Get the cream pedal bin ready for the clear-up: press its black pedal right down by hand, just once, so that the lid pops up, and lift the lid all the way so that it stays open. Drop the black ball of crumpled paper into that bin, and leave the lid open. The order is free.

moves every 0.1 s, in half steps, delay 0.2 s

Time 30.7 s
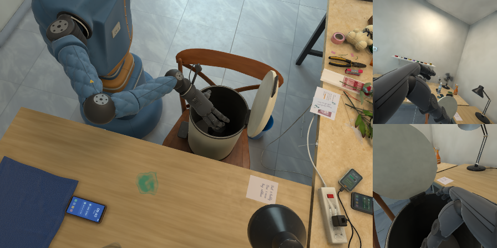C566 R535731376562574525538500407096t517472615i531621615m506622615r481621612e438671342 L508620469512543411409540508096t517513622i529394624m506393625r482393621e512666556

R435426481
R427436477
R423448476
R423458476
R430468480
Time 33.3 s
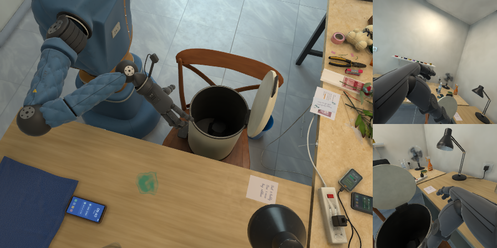C566 R500705364562574525538500408096t517472615i531621614m506622615r480621612e395671333 L508620469512543411409541508096t517513622i529394624m506393625r482393621e512666556

done
